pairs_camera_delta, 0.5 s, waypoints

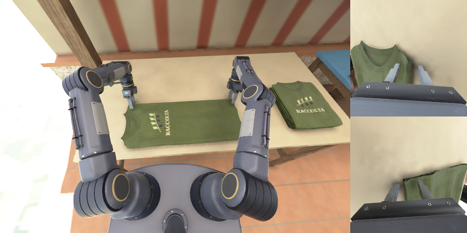R 360 -112 889, 2 80 61, 5 60 -79, 50. L -265 -77 868, 3 80 60, -6 -60 80, 50. Base. Camera 732, 0 -52 -86

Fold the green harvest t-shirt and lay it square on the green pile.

R: position x=+0 y=-22 z=-36 rotation rx=+12.4 ry=-0.7 rz=+0.5 | L: position x=+0 y=-22 z=-35 rotation rx=+12.6 ry=-0.8 rz=+0.6
